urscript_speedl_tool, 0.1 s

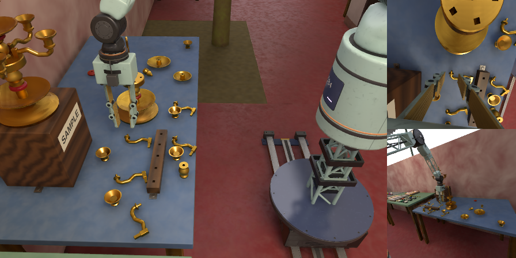R -250 695 821, -1 100 -9, 100 0 -5, 44. Base. Camera 784, 0 67 74, 100 0 0

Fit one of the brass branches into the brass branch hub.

speedl(in_tool([0.007, 0.003, 0.033, 0.00, 0.00, 0.00]), a=5)
rq_move(191)
set_base([0.000, 0.000, 0.00])
